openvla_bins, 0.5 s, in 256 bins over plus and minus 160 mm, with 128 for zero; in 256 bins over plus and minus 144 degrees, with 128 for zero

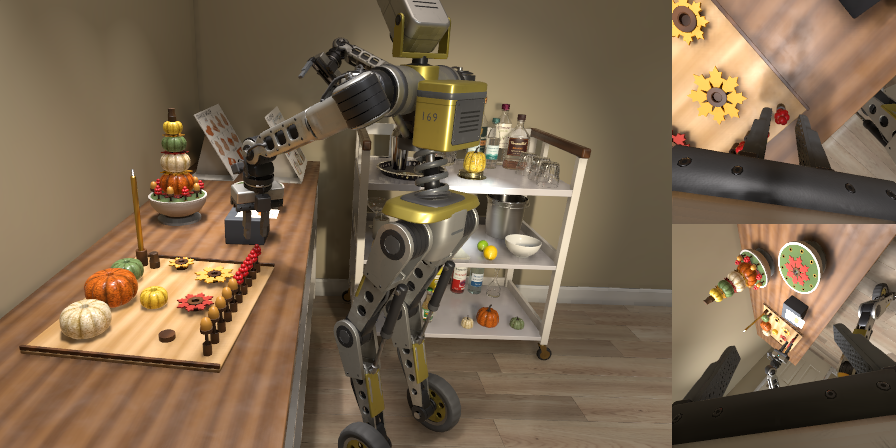R -80 -481 1694, -47 80 -37, 62 60 51, 110. L -192 19 1141, -13 87 48, 87 -14 48, 29. Base. Camera 520, 4 -94 -34

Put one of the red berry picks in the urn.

128 128 128 128 128 128 255 131 133 123 128 128 128 67 128 128 128
